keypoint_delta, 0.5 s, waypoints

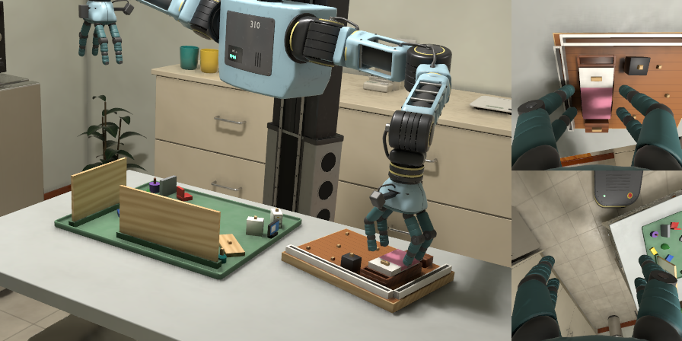R -374 282 1750, 0 100 0, 63 0 -78, 112, tips 19 -66 131, 19 66 131, -19 66 131, -19 -66 131. L 287 506 1160, 0 100 0, -69 0 72, 60, tips 19 38 131, 19 -38 131, -19 -37 131, -19 38 131. Base. Camera 577, 2 31 95, 100 -6 0

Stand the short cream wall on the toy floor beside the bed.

R500500500500500500500500500 L477466508514501480481501517t500487500i500512500m500512500r500488500 B500500500
